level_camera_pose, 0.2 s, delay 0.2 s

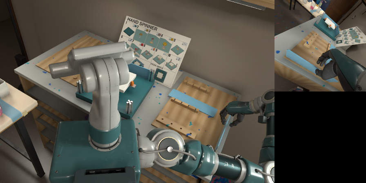R 483 756 635, 0 100 0, -85 0 52, 16, tips 15 31 124, 24 62 125, 6 62 125, -10 40 66, -21 39 59. Base. Camera 1708, 6 68 73, 100 -9 0
R621689409500600500415500552016t500500500i500500500m500500500r500500500l500500500 B500500500

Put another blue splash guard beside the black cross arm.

R621690409500600500415500552016t500500499
